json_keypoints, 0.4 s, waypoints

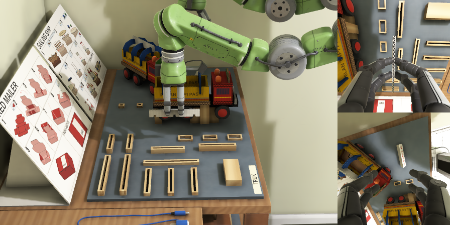R 475 -280 199, 8 0 -100, -97 21 -8, 70, tips 19 -43 147, 18 43 147, -18 43 146, -18 -42 147. L 529 142 129, 0 0 -100, 0 100 0, 0, tips 19 7 146, 18 -8 146, -18 -8 146, -18 7 146. Base. Camera 513 1531 833, 2 -89 -46, -100 -1 -3
{"right": {"points": [465.0, -280.2, 318.3, 518.7, -289.7, 202.4, 431.5, -270.9, 195.0], "thumb": [18.6, -42.6, 146.8], "index": [18.4, 43.0, 146.7], "middle": [-18.4, 42.7, 146.5], "ring": [-18.4, -42.4, 146.8]}, "left": {"points": [528.5, 141.4, 248.8, 528.6, 151.7, 128.9, 528.5, 131.7, 128.8], "thumb": [18.6, 7.0, 145.8], "index": [18.4, -8.3, 145.5], "middle": [-18.4, -8.2, 145.5], "ring": [-18.4, 7.0, 146.3]}, "base": [0.0, 0.0, 0.000]}

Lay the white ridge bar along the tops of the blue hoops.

{"right": {"points": [464.9, -280.3, 318.4, 518.9, -289.7, 202.5, 431.4, -270.8, 195.1], "thumb": [18.6, -42.8, 146.8], "index": [18.4, 43.4, 146.8], "middle": [-18.4, 42.6, 146.5], "ring": [-18.4, -42.8, 146.8]}, "left": {"points": [514.5, 21.5, 325.2, 513.9, 31.3, 205.2, 513.9, 11.3, 205.2], "thumb": [18.6, -6.6, 139.0], "index": [18.4, 11.1, 136.3], "middle": [-18.4, 11.7, 135.5], "ring": [-18.4, -15.7, 133.8]}, "base": [-0.1, 0.0, 0.000]}
